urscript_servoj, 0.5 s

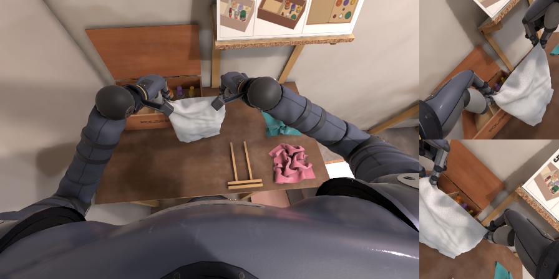R joints 31 38 -50 129 16 -79 50, 478 -96 302, 18 9 -98, 95 23 19, 0, tips 16 45 125, 25 50 126, 6 50 125, -10 42 56, -22 41 51. L joints 16 24 -28 131 16 -82 23, 479 105 314, 20 -8 -98, -92 33 -22, 0, tips 15 -39 122, 24 -46 124, 6 -43 124, -10 -43 56, -22 -42 51. Torso joints 893. Base. Head -6 66. Camera 110 -6 781, 41 -4 -91, -10 -100 0
servoj([0.5368, 0.6609, -0.8705, 2.2554, 0.2770, -1.3801, 0.8786]) # right
rq_move(255) # right
set_thumb([0.016, 0.045, 0.125]) # right
set_index([0.025, 0.050, 0.126]) # right
set_middle([0.006, 0.050, 0.125]) # right
set_ring([-0.010, 0.042, 0.056]) # right
set_little([-0.022, 0.041, 0.051]) # right
servoj([0.2732, 0.4256, -0.4896, 2.2778, 0.2717, -1.4316, 0.4003]) # left
rq_move(255) # left
set_thumb([0.015, -0.039, 0.122]) # left
set_index([0.024, -0.046, 0.124]) # left
set_middle([0.006, -0.043, 0.124]) # left
set_ring([-0.010, -0.043, 0.056]) # left
set_little([-0.022, -0.042, 0.051]) # left
set_torso([0.893])
set_base([0.000, 0.000, 0.0000])
set_head([-0.1000, 1.1486])

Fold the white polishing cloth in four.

servoj([0.5571, 0.6392, -0.8908, 2.2649, 0.2304, -1.4318, 0.8716]) # right
set_thumb([0.022, 0.093, 0.094]) # right
set_index([0.016, 0.026, 0.113]) # right
set_middle([0.004, 0.029, 0.110]) # right
set_ring([-0.010, 0.043, 0.056]) # right
set_little([-0.021, 0.041, 0.051]) # right
servoj([0.2574, 0.4004, -0.4997, 2.2721, 0.1741, -1.4643, 0.4562]) # left
set_thumb([0.021, -0.076, 0.099]) # left
set_index([0.016, -0.026, 0.113]) # left
set_middle([0.003, -0.026, 0.111]) # left
set_little([-0.021, -0.041, 0.051]) # left
set_base([0.000, 0.000, -0.0004])
